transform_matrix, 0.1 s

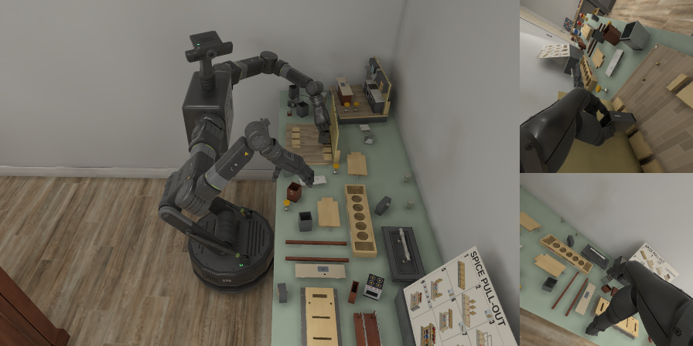R 336 -479 1221, 0 0 -100, 100 0 0, 96, tips 15 -12 123, 21 106 124, 4 106 125, -13 107 122, -28 104 102. L 510 174 911, 35 -1 -94, 4 100 0, 8, tips 16 -31 124, 16 -63 125, 7 -45 62, -10 -43 55, -22 -42 51. Base. Camera 305 -1383 2124, -6 72 -69, 100 5 -3
right matrix: 0.000 1.000 0.002 0.336 1.000 0.000 0.003 -0.479 0.003 0.002 -1.000 1.221; gripper: 0.096; thumb: 0.015 -0.012 0.123; index: 0.021 0.106 0.124; middle: 0.004 0.106 0.125; ring: -0.013 0.107 0.122; little: -0.028 0.104 0.102
left matrix: -0.936 0.038 0.349 0.510 0.036 0.999 -0.010 0.174 -0.349 0.003 -0.937 0.911; gripper: 0.008; thumb: 0.016 -0.031 0.124; index: 0.016 -0.063 0.125; middle: 0.007 -0.045 0.062; ring: -0.010 -0.043 0.055; little: -0.022 -0.042 0.051
base: 0.000 0.000 0.000

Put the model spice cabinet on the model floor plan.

right matrix: 0.000 1.000 0.002 0.336 1.000 0.000 0.004 -0.478 0.004 0.002 -1.000 1.221
left matrix: -0.935 0.041 0.353 0.513 0.038 0.999 -0.015 0.174 -0.354 -0.001 -0.935 0.906; gripper: 0.000; thumb: 0.018 -0.049 0.118; index: 0.019 -0.045 0.119; ring: -0.010 -0.044 0.055; little: -0.021 -0.041 0.051
